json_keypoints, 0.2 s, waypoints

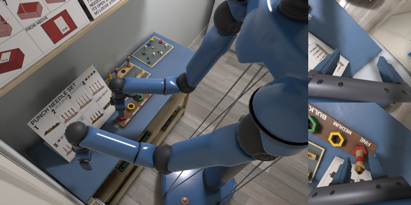R 498 -191 94, 0 0 -100, -14 99 0, 44. L 589 112 216, 0 0 -100, 0 100 0, 94. Base. Camera 342 443 1143, -2 -55 -84, -100 -1 3
{"right": {"points": [497.3, -190.6, 213.9, 501.9, -222.2, 93.9, 493.3, -159.0, 93.9]}, "left": {"points": [589.0, 111.7, 336.0, 588.9, 168.8, 216.0, 588.9, 54.8, 215.9]}, "base": [0.0, 0.0, 0.000]}

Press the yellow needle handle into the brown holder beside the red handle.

{"right": {"points": [497.6, -192.0, 252.3, 500.7, -223.8, 132.3, 495.5, -160.3, 132.3]}, "left": {"points": [588.9, 111.7, 336.0, 588.9, 168.7, 216.0, 588.9, 54.7, 216.0]}}
